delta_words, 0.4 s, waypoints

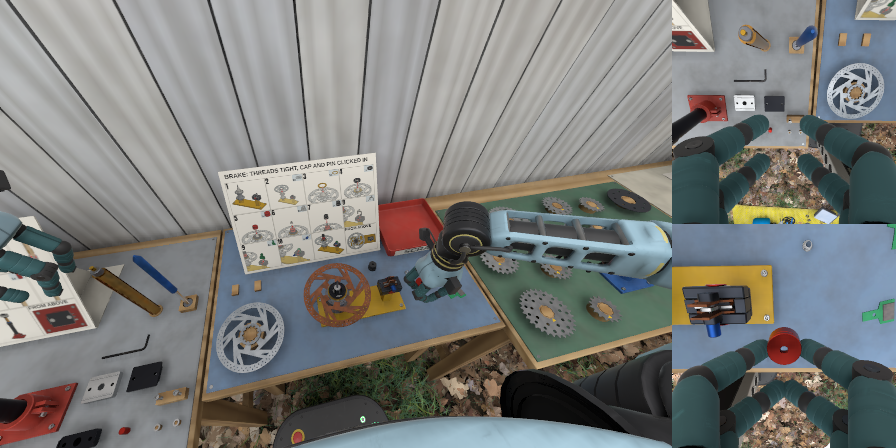R 205 513 242, -1 100 -1, 98 1 20, 19, tips 18 -17 131, 19 18 131, -19 6 128, -19 -6 128. L -410 300 158, 0 100 0, 98 0 21, 24, tips 19 20 131, 19 -20 131, -19 -20 131, -19 20 131. Base. Camera 1398, 0 75 66, 100 0 0

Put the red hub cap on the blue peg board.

R right 54 down 86 away 2 tipright 1 close 14t500513495i500480492m500491495r500509495 L right 0 open 1t500500500i500500500m500500500r500500500 B500500500
